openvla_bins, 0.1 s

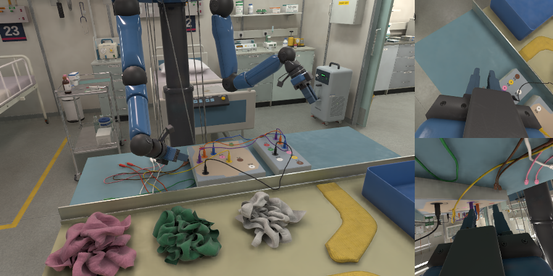R -108 74 1122, 51 22 83, -80 -22 56, 40. L 458 -167 1208, 51 86 1, -59 36 -72, 21. Base. Camera 630, -3 -91 -42

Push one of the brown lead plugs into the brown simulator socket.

127 127 131 128 128 128 108 128 128 128 128 128 128 57 128 128 128
